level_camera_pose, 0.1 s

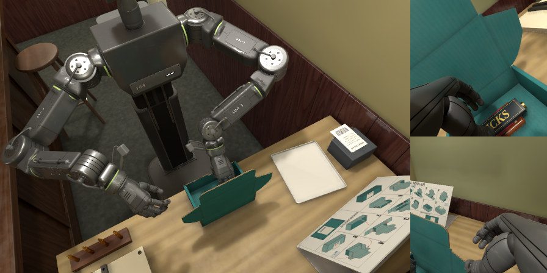R -185 670 289, 55 79 27, 51 -6 -86, 26, tips 13 20 105, 18 59 105, 3 59 105, -10 59 102, -23 61 91. L -41 855 418, -10 99 -6, -43 1 90, 34, tips 13 -15 105, 18 -62 106, 4 -62 106, -11 -63 102, -23 -66 92. Base. Camera 1818, -8 81 58, 99 10 0
R454667322555579527551494414026t500500500i500500500m500500500r500500500l500500500 L490714354490599494457501590034t500500500i500500500m500500500r500500500l500500500 B500500500

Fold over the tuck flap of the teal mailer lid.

R459666322554579527551494414026t500499500l499500500 L493715363473595484460503592029t500498499i500503499m500501499r500504500l500505500
